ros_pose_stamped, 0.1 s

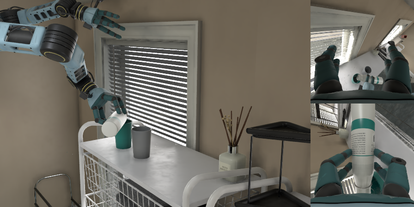R 412 -462 986, 16 -80 -58, -38 49 -78, 43, tips 19 -28 130, 19 31 131, -19 33 131, -19 -30 131. L 522 -340 1299, 52 -77 -36, -71 -63 32, 112, tips 19 66 131, 19 -66 131, -19 -66 131, -19 66 131. Camera -354 -1459 1287, 68 71 -20, 72 -69 0
right_pose: {position: {x: 0.4124, y: -0.4623, z: 0.9856}, orientation: {x: 0.209, y: -0.864, z: 0.458, w: 0.016}}
right_gripper: {position: 0.0433}
right_thumb: {thumb_x: 0.0188, thumb_y: -0.0282, thumb_z: 0.1305}
right_index: {index_x: 0.0186, index_y: 0.0312, index_z: 0.1309}
right_middle: {middle_x: -0.0186, middle_y: 0.0326, middle_z: 0.1310}
right_ring: {ring_x: -0.0186, ring_y: -0.0299, ring_z: 0.1308}
left_pose: {position: {x: 0.5219, y: -0.3405, z: 1.2994}, orientation: {x: 0.785, y: -0.255, z: 0.444, w: 0.348}}
left_gripper: {position: 0.1117}
left_thumb: {thumb_x: 0.0186, thumb_y: 0.0661, thumb_z: 0.1310}
left_index: {index_x: 0.0186, index_y: -0.0661, index_z: 0.1310}
left_middle: {middle_x: -0.0186, middle_y: -0.0661, middle_z: 0.1310}
left_ring: {ring_x: -0.0186, ring_y: 0.0661, ring_z: 0.1310}

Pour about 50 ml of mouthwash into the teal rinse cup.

right_pose: {position: {x: 0.4109, y: -0.4632, z: 0.9904}, orientation: {x: 0.201, y: -0.870, z: 0.450, w: -0.003}}
right_gripper: {position: 0.0287}
right_thumb: {thumb_x: 0.0187, thumb_y: -0.0119, thumb_z: 0.1264}
right_index: {index_x: 0.0186, index_y: 0.0047, index_z: 0.1236}
right_middle: {middle_x: -0.0186, middle_y: 0.0051, middle_z: 0.1238}
right_ring: {ring_x: -0.0186, ring_y: -0.0045, ring_z: 0.1237}
left_pose: {position: {x: 0.5218, y: -0.3404, z: 1.2995}, orientation: {x: 0.785, y: -0.255, z: 0.444, w: 0.348}}
